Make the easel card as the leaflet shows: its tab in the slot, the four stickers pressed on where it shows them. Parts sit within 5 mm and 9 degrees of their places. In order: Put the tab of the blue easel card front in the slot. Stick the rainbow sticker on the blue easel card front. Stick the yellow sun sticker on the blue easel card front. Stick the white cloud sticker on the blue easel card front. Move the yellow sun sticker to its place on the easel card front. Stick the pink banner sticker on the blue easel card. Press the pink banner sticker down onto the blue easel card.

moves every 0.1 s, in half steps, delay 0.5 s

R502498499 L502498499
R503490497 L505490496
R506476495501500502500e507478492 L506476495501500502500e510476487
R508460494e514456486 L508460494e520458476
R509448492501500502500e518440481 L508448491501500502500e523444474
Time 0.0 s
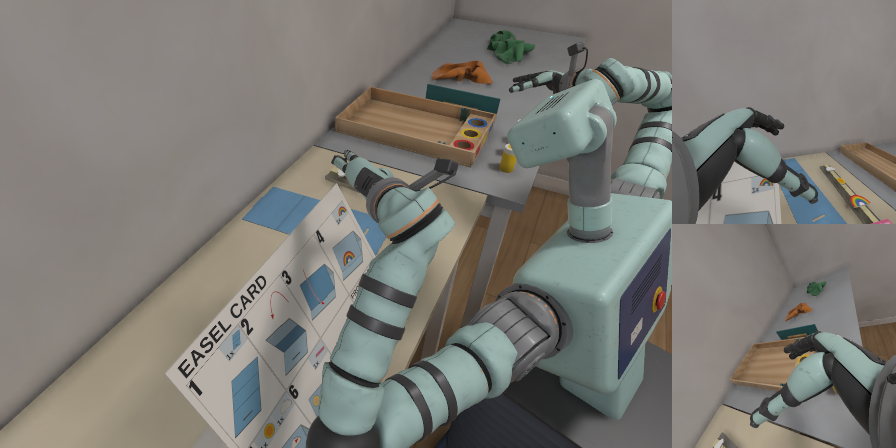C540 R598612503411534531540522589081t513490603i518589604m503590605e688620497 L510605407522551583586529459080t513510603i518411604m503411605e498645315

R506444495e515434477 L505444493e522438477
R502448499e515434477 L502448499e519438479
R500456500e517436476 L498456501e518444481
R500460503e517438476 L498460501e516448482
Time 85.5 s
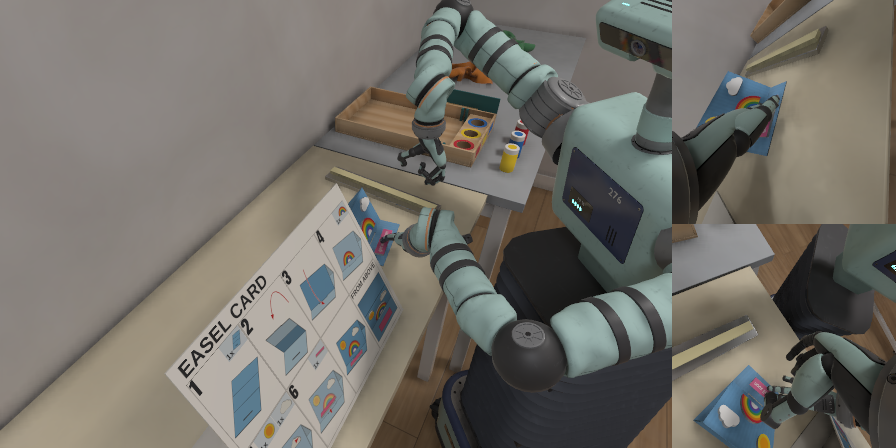C540 R538644461450585517580553472035t513507593i513571594m505536562e562581524 L533682429502600496543495410022t546413562i523379581m504377591e559630338

L515458427
L514466439
L512476458
L506486477
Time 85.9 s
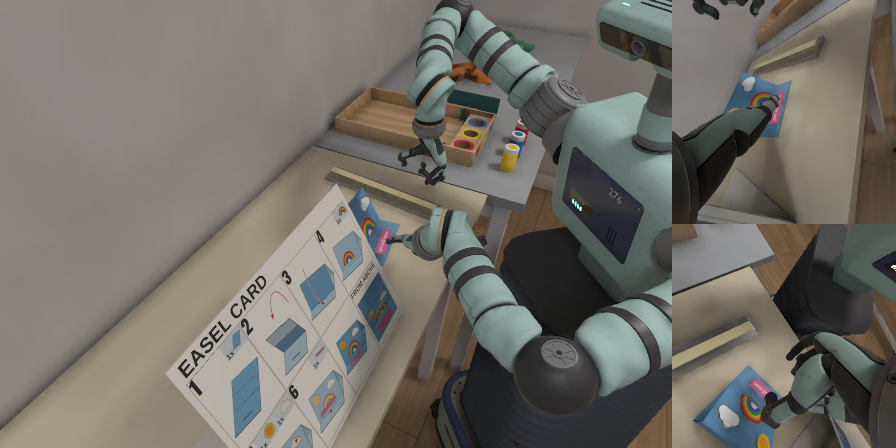C540 R538644461450585517580553472035t513507593i513571594m505536562e562581524 L536673416502600496543495410024t546413562i523379581m504372587e563624325

L502494492
hold
hold
hold
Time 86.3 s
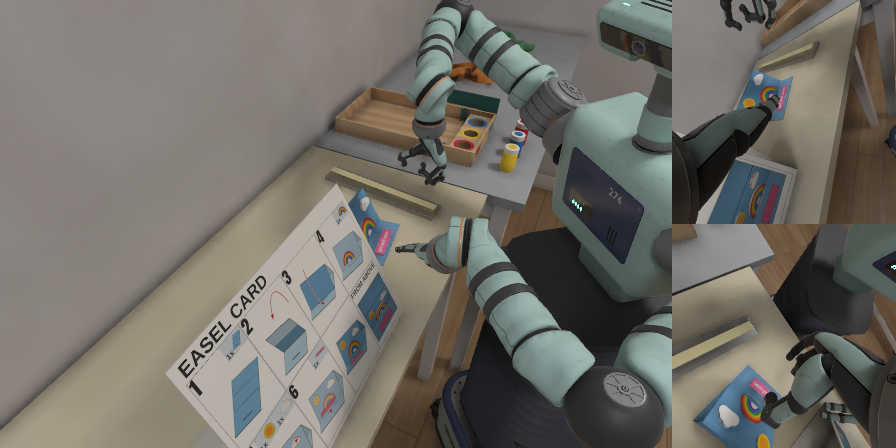C540 R538644461450585517580553472035t513507593i513571594m505536562e562581524 L539665401502600496543495410025t546413562i523379581m503371586e570617312

hold
hold
hold
hold
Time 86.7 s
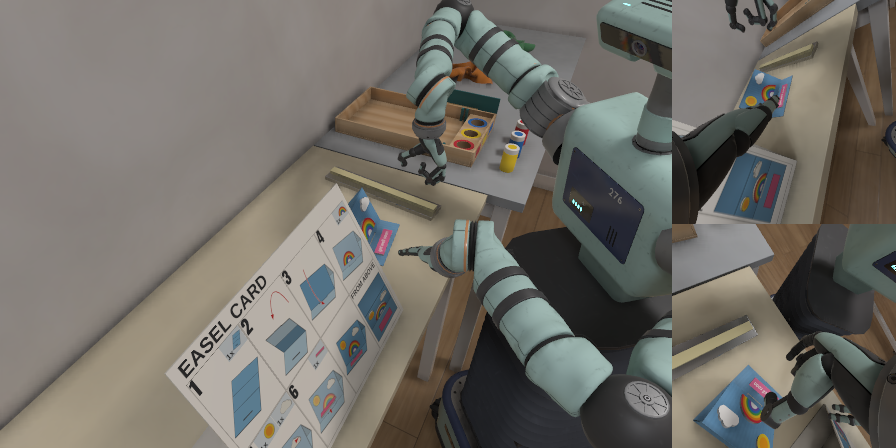C540 R538644461450585518580553472035t513507593i513571594m505536562e562581524 L540664398502600495543495410025t546413562i523379581m503371586e572616309

hold
hold
hold
hold
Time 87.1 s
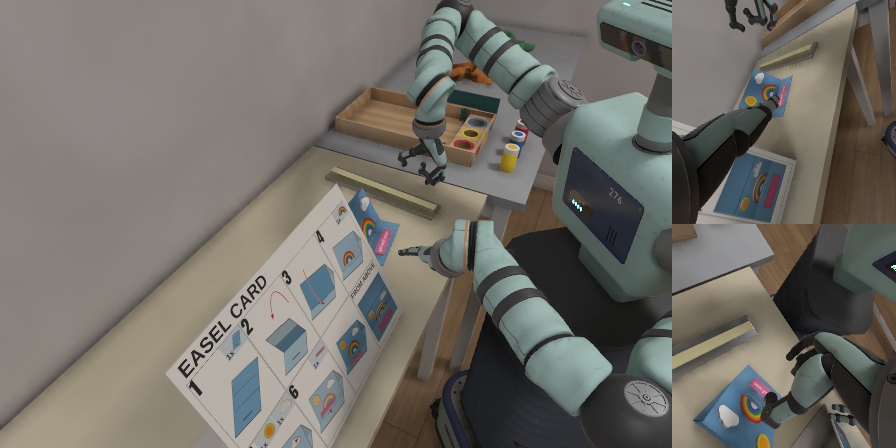C540 R538644461450585518580553472035t513507593i513571594m505536562e562581524 L540664398502600495543495410025t546413562i523379581m503371586e572616309

hold
hold
hold
hold
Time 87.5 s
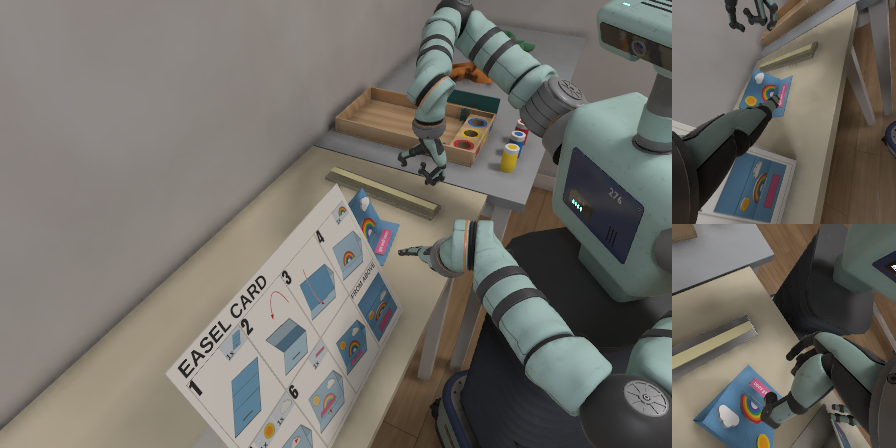C540 R538644461450585518580553472035t513507593i513571594m505536562e562581524 L540664398502600495543495410025t546413562i523379581m503371586e572616309

done
